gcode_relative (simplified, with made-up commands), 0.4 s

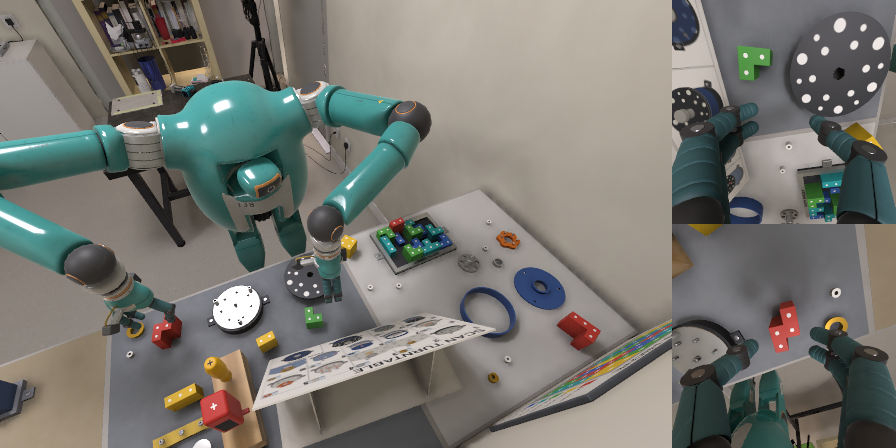R 376 -331 106, 1 -1 -100, -35 -94 1, 56, tips 0 -37 145, 12 36 146, -12 36 146. L 460 86 106, 0 0 -100, -97 23 0, 57, tips 0 37 145, 12 -36 146, -12 -37 147. Base. Camera 818 -41 787, -60 25 -76, 40 91 -2

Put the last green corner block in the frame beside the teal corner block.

T1 G91 G1 X0.0 Y0.0 Z0.0 A0.0 B0.0 C0.0 S56.7
T2 G91 G1 X26.2 Y-57.7 Z-21.3 A0.0 B0.0 C-1.6 S57.3
